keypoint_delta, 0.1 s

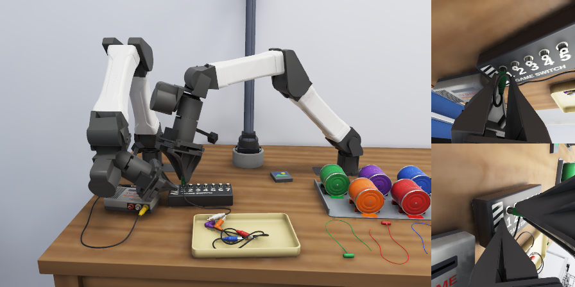R -106 387 863, 77 61 19, 59 -80 15, 0. L -79 367 880, -25 93 -27, 73 -1 -69, 19. Camera 426, 0 30 95, 100 0 0

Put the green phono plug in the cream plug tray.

R500500500 L500499500502500498495500506
